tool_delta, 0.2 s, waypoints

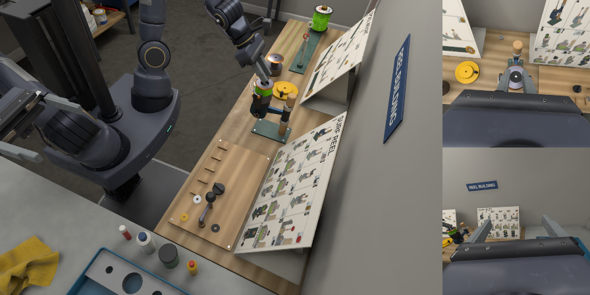R -298 388 336, 95 7 -29, -29 2 -96, 110. L 155 567 742, 57 78 -26, -42 0 -91, 25. Base. Camera 802, 1 79 61, 100 -2 0

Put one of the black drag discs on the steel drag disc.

R500500500 L499500503500500500496 B500500500
